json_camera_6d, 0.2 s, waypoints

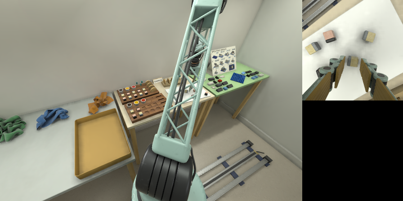R 338 -117 1141, 0 74 67, -94 -23 25, 41. Base. Camera 738, 0 -74 -67
{"arm": {"position": [0.338, -0.117, 1.141], "rotation": [-0.336, 0.631, -0.700, -0.942, -0.226, 0.248], "gripper": 0.041}, "base": [0.000, 0.000, 0.000]}

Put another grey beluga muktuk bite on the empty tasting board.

{"arm": {"position": [0.337, -0.105, 1.153], "rotation": [-0.336, 0.632, -0.698, -0.942, -0.226, 0.248], "gripper": 0.041}, "base": [0.000, 0.000, 0.000]}
